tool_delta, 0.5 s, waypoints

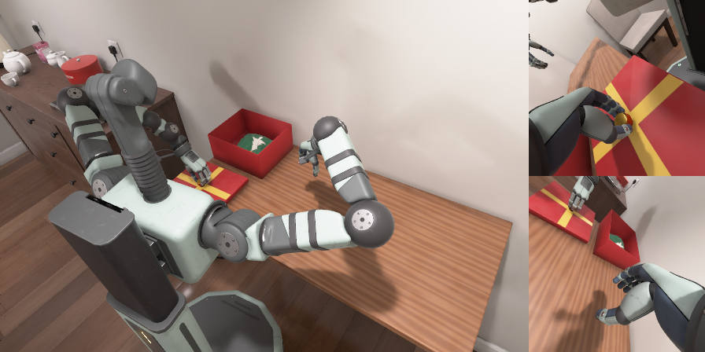R 58 672 757, -1 100 0, -40 0 92, 52, tips 13 7 104, 18 72 105, 3 72 105, -11 72 102. L -325 816 889, 0 100 0, -82 1 57, 20, tips 13 -22 104, 18 -54 106, 4 -56 106, -11 -49 102. Base. Camera 863, -8 67 73, 99 11 0

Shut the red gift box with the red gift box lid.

R500500500500500500499t500500500i500499500m500500500r500500500 L498499461499500500485t502479493i499514495m500508497r500500500 B500500500
